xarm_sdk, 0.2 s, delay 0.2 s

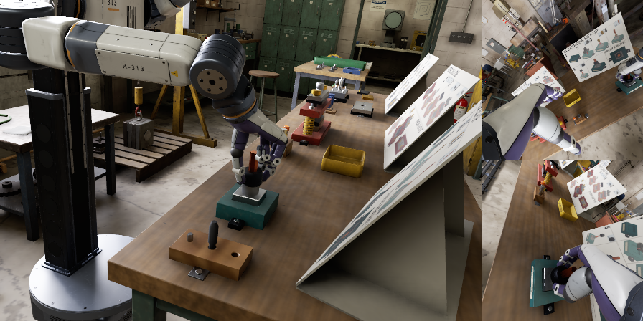R 658 -333 927, -1 0 -100, 52 86 -1, 32, tips 15 24 124, 25 70 125, 7 71 125, -10 40 59, -21 40 54. L 517 -58 1269, 0 0 -100, -100 0 0, 96, tips 15 12 123, 21 -106 124, 4 -106 125, -13 -107 122, -28 -104 102. Camera 832 -931 1192, -29 89 -36, 93 35 10
right.set_servo_cartesian([657.9, -333.2, 927.3, -179.5, -0.3, 148.8])
right.set_gripper_position(283)
right.move_thumb(14.6, 23.8, 124.2)
right.move_index(24.8, 70.0, 125.3)
right.move_middle(6.8, 71.5, 125.2)
right.move_ring(-9.5, 39.6, 59.2)
right.move_little(-20.9, 39.6, 53.6)
left.set_servo_cartesian([517.2, -58.4, 1268.7, -180.0, -0.1, -90.0])
left.set_gripper_position(850)
left.move_thumb(15.1, 12.0, 123.1)
left.move_index(21.1, -105.7, 124.2)
left.move_middle(4.0, -106.2, 125.3)
left.move_ring(-12.5, -106.9, 121.6)
left.move_little(-28.1, -104.4, 102.2)

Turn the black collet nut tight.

right.set_servo_cartesian([658.6, -334.4, 927.3, -179.9, 0.2, 117.6])
right.set_gripper_position(150)
right.move_thumb(18.6, 57.8, 111.2)
right.move_index(21.9, 52.0, 120.3)
right.move_middle(5.9, 53.5, 119.0)
right.move_ring(-9.5, 40.6, 57.4)
right.move_little(-21.0, 40.8, 51.9)
left.set_servo_cartesian([517.4, -58.9, 1268.5, -180.0, 0.0, -90.0])
